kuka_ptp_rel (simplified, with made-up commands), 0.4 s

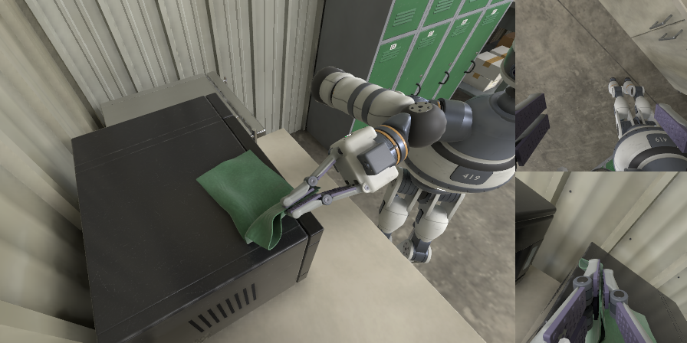R joints 151 57 64 98 -139 -86 37, 502 -467 352, 71 -69 -17, -49 -65 58, 2. L joints 169 29 46 79 -35 -104 32, 338 221 272, 0 0 -100, 0 -100 0, 120. Torso joints 437. Camera 702 -455 662, -60 -20 -77, -28 96 -3

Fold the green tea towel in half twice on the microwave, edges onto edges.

R: PTP_REL {A1 2.77, A2 10.63, A3 5.63, A4 3.37, A5 0.08, A6 1.28, A7 21.45}
R: GRIP(0.4)
